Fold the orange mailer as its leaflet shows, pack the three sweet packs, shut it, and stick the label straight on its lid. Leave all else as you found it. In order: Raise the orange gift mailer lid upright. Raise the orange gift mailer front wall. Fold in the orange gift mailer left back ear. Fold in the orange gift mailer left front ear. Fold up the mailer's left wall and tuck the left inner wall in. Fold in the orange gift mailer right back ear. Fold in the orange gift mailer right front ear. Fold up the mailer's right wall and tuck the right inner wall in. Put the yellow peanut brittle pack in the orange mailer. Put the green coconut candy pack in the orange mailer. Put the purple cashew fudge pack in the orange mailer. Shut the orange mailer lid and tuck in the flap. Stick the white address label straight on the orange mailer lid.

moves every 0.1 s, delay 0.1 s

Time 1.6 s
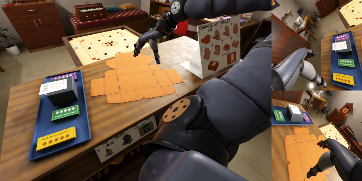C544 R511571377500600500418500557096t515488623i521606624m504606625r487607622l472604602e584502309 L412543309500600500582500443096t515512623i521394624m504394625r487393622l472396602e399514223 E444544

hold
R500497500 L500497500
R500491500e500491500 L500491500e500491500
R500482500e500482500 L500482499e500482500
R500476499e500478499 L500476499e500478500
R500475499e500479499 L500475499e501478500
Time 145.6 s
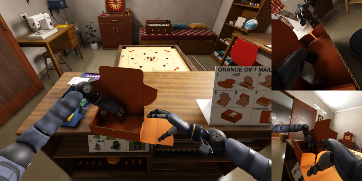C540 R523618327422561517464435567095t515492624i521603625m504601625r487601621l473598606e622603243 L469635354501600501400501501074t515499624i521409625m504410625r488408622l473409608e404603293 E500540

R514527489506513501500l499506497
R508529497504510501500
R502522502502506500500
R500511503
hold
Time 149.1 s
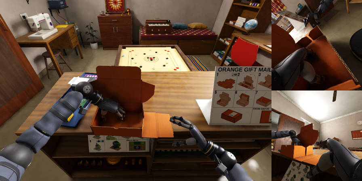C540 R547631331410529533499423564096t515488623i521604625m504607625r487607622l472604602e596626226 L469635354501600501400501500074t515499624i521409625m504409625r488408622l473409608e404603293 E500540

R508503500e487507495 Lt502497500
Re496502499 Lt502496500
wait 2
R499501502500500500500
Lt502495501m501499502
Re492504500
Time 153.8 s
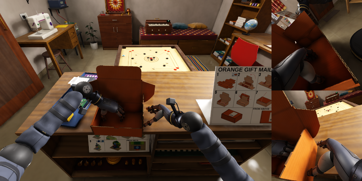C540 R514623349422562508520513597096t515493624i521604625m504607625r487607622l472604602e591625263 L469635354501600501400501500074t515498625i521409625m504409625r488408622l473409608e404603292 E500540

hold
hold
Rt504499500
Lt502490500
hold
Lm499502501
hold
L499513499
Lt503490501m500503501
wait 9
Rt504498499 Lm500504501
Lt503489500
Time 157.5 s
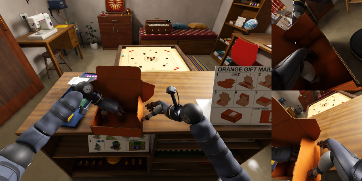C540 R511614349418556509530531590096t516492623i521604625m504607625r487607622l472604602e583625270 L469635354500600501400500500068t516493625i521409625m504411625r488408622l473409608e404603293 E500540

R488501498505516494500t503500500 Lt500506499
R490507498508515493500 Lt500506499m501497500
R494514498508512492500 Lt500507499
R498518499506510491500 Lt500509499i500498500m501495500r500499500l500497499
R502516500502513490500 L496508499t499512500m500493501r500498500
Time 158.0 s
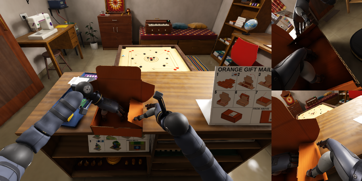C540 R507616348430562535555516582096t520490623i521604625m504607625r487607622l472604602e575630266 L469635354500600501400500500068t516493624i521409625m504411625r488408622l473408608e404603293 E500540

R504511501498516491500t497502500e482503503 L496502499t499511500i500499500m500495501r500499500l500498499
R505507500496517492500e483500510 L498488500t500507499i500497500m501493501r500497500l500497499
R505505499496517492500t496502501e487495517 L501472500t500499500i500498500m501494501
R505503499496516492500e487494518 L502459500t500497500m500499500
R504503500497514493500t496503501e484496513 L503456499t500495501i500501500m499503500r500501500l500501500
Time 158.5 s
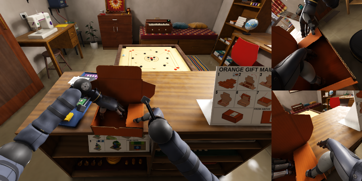C540 R511621347455574550580509559096t519488622i521604625m504607625r487607622l472604602e567629271 L469624353501600500400501500085t515503624i521405625m505402626r488404622l473404606e403599294 E500540

R502502500498509495500e488498506 L513462499500501500500m499503499
R501502500499504498500t496504500 L528470498500503500500t500496500i500503500m500504499r500503500l499501501
L540479496499504500500t500498500i500502500m500499500l499501501
L545486496499504500500t500489500i500506500m500502500r500503500l500503501
L545495496500503500500t500498500i500501500m500501500
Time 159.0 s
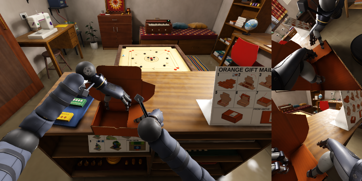C540 R512621347462576552585507552096t516491622i521604625m504607625r487607622l472604602e563629272 L482610352501600500400501504076t515498625i521408625m504405625r488407622l472406607e413594303 E500540

Rt497502500 L544503496t500490500i500506500m500505500r500502500l500502501
L537508497500501500500t500502500i500501500m500504500l500503501
L528510498i500499500r500501500l500501501
L515507499i500498500
L505503500
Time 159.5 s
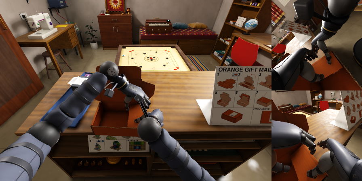C540 R512621347462577552585507552096t516491622i521604625m504607625r487607622l472604602e563629272 L502612350500600500400500507068t515494625i521411625m504410625r488410622l472409609e424595307 E500540

hold
hold
hold
hold
Rt497501500
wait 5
Rt496502500
hold
L501504501t500499500i500501500r500501500
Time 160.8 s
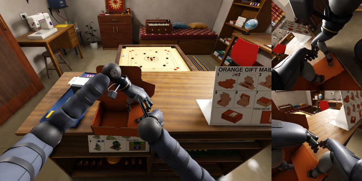C540 R512621347462577552585507552096t516491622i521604625m504607625r487607622l472604602e563629272 L502612350501600500400501507069t515495625i521411625m504410625r488410622l472409608e425595307 E500540

L503514503500498500500t500495500i500503500m500502500
L505524504500497500500t500498500m500503500r500503500l500502501
L504526502t500493500i500504500
L503523501t500501500i500501500m500501500r500501500l500503501
L502517500t500497500i500503500m500502500r500503500l500503500
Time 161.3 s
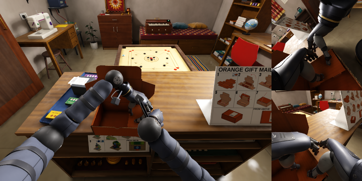C540 R512622347462577552585507552096t513492622i521604625m504607625r487607622l472604602e563629272 L504624351500600500400500504061t515490625i521415625m504413625r488413622l473412610e426599304 E500540

Rt500498501 L502513500t501487499i500508500m500505500r500506500l500505500
Rt502496501 L502512500t501475496i500514499m500508499
L503511500t501484497i500508499m500505499r500505500l500504500
Rt502498500 L503510500t500490498i500508499m500507499r500506500l500506500
L503509499i500510499m500506500r500510500l500510500
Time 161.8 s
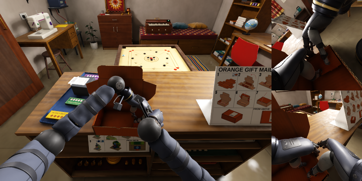C540 R512622347462577552585507552096t514488623i521604625m504607625r487607622l472604602e563629272 L505629351500600500400500504036t516474623i521424625m504421624r488421622l473419609e427602303 E500540

L503508499t500497500i500508499m500505500
L503509500t501494499i500508499m500504500r500506500l500505500
L502509500i500505499
L502508500t501496500i500504500m500503500r500504500l500504500
L501505500t500502501i500502500
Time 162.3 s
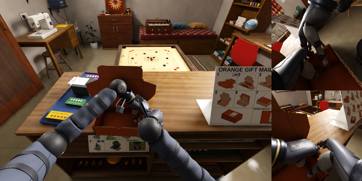C540 R512622347462577552585507552096t515488623i521604625m504607625r487607622l472604602e563629272 L507633351501600500400501504025t516470622i521432624m504428624r488431622l473428609e428603302 E500540

Lt500503502i500500501m500501501r500503500l500503500
L500502500r500501500
Lt500499500
L500500500t499502500m500501500l500499500
Lt500497500i500501500r500501499l500502500
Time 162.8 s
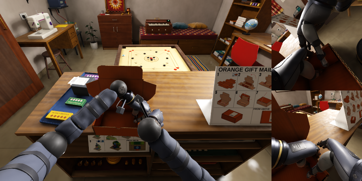C540 R512622347462577552585507552096t515488623i521604625m504607625r487607622l472604602e563629272 L507633351500600500400500504029t515474624i521431625m504429625r488432622l473431609e428603302 E500540

Lt500490498i500505499m500502499r500502499
L501500500t501483496i500508498m500504499r500503499
Lt501484496i500508498
Lt502476491i499513496m500505498r500504499l500502499
L500499500t503473489i499515495m500506498r500505499l500503499
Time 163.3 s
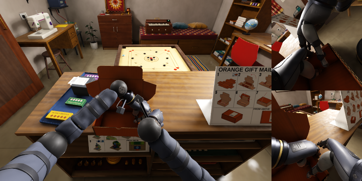C540 R512622347462577552585507552096t515488623i521604625m504607625r487607622l472604602e563629272 L507633351500600500400500504022t516469623i521433625m504432624r488433621l473433609e428603302 E500540

Lt503472488i499517495m500507498
L501499500t503471488i500519494m500508498r500505499
Lt502473489i500519494m500508498r500505499
Li499518494m501508498r500505499
R502494500498498497500 Lt501481492i499516495m501507498r500502500
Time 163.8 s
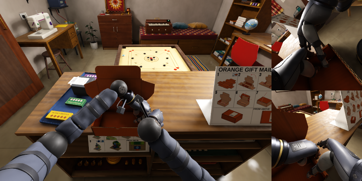C540 R512621347462577551585507552096t515488623i521604625m504607625r487607622l472604602e563629272 L507633351501600500400501504004t516458621i521440624m504439623r487438620l473435609e428603302 E500540

R504485499495495493500 L501500500t502481491i499516494r500502500
R506482501493493490500 Lt502479491i499517494m500507498r500502500
R508485504492492490500 L501500500t502478490m500507498r501503499
R509489507493492490500
R509492510493492490500e498491515 Lt503476489i500518493m500508497
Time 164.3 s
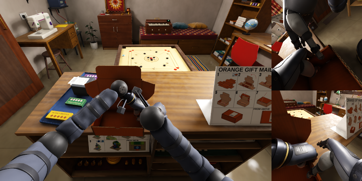C540 R516614349471589536577499563096t515488623i521604625m504607625r487607622l472604602e564623282 L508633351501600500400501504004t515459622i520441624m504440624r488440621l473435609e428603302 E500540

R509495511493493491500e489497507
R508497510493493492500e485500502
R505498507496495494500e489500501
hold
hold
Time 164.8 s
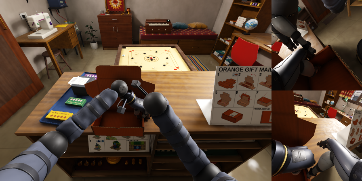C540 R519613352478594526571497570096t515488623i521604625m504607625r487607622l472604602e559622284 L508633351501600500400501504004t515459622i520441624m504440624r488440620l473435609e428603302 E500540

R500499500500500500500
hold
R500500500
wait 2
R500500499
R501499498e495503496
Re494503495
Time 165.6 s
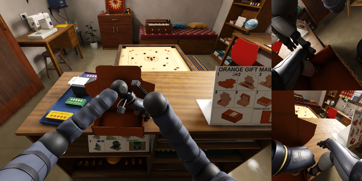C540 R519613352478594526571497570096t515488623i521604625m504607625r487607622l472604602e558623284 L508633351501600500400501504004t515459622i520441624m504440624r488440620l473435609e429603302 E500540

hold
hold
hold
R499505501500499500500 L500503500
R497510501500497500500 L500505500
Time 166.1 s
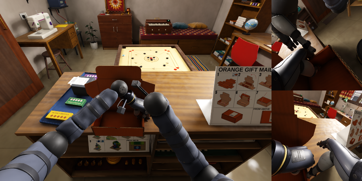C540 R519614352478594526571497570096t515488623i521604625m504607625r487607622l472604602e558623283 L508633351501600500400501504003t515459622i520441624m504440624r488440620l473435609e429603302 E500540

R498512501 L500504499
R500511501
R500511500
R500511500
R499510500t499502501
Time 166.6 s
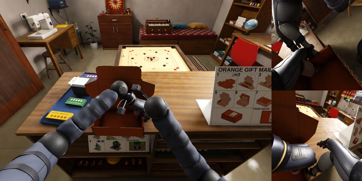C540 R519618353476594525570499572096t517485622i521604625m504607625r487607622l472604602e558625280 L508634352501600500400501504004t515460622i520442624m504441624r488440620l473435609e428603303 E500540

R498510500t497503501 L500504500
hold
Rt496504501
Rt496504501
Rt495505502
R498506500502500497500
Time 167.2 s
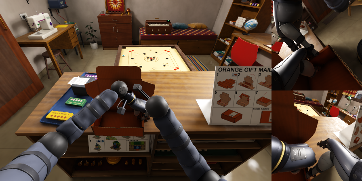C540 R519618353475594524569500572096t517486623i521604625m504607625r487607622l472604602e558625280 L508634352501600500400501504003t515460623i520442624m504441624r488440620l473435609e428603303 E500540

R501493499503499497500
R506478498506497497500t495505502
R514469498510493497500t498501501 L499502500
R520470496513490498500t501498500e530498498 L499500500500501501500
R522475495514488499500t502497499 L498499503500507501500
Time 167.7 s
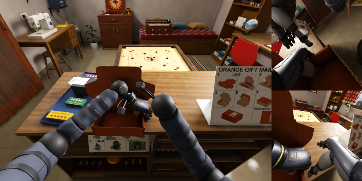C540 R526605351474590536560486579096t513490624i521604625m504607625r487607622l472604602e566624281 L508633351500600500400500506004t515460623i520442624m504441624r488440620l473435609e429603302 E500540

R522478495513488500500 L496499506500513500500
R521478496513488500500 L495500508500516500500
R521478496513488500500t501499500 L495500508500516500500t502476489
R523477495513488499500 L496500507500516500500
R524475494513488499500e540492480 L495500508501516500500
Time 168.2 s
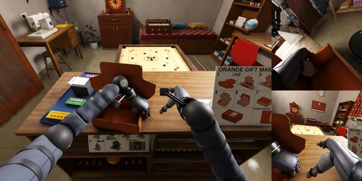C540 R537592349465580550540465585096t515488623i521604625m504607625r487607622l472604602e585624272 L505633356501600500406501535003t516460623i520441625m504442623r488441620l473435609e434597307 E500540

R525469494512487498500 L495500508501516500500t501475489i500519493m501507497
R528464494510487496500 L495500508500516500500
R529461493508487495500 L496500508500516500500
R529460493508487495500 L496500507500514501500
R527462495510489494500 L497500504500508501500
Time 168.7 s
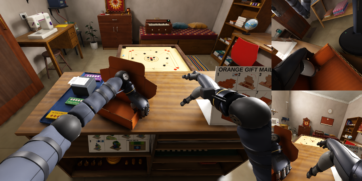C540 R551574346459574554518449584096t515488623i521604625m504607625r487607622l472604602e607613265 L503633359501600500419501558003t516460623i520441625m505442624r488441620l473435609e443589312 E500540

R524466498513492493500
R520471501514494492500
R518474502515496492500
R517476503515497492500
R517477503515497492500
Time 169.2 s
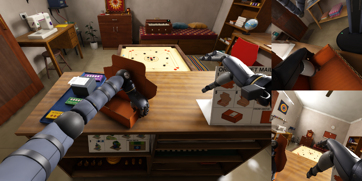C540 R563557347464564568499427569096t515488623i521604625m504607625r487607622l472604602e616606259 L503633360500600499420501560003t516460623i520441625m505442624r488441620l473435609e444588312 E500540

R517477503516496492500
R517477504516496492500
R516478504514497493500
R514482503512498494500
R508489501508499496500
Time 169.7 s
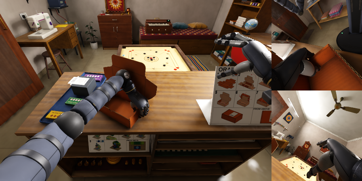C540 R572544349467549581484413546096t515488623i521604625m504607625r487607622l472604602e621602254 L503633360500600499420501560003t516460623i520442625m505442624r488441620l473435609e444588312 E500540

hold
hold
Lt500475488
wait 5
Lt500487495i500510497m500504499
Lt501500500i500501500m500501500
Lt500501500i500499500m500499500r500498500l500498500
Lt500502500i500497500m500497500r500497500l500497500
Lt499503500i500496500m500496500r500495500l500495500
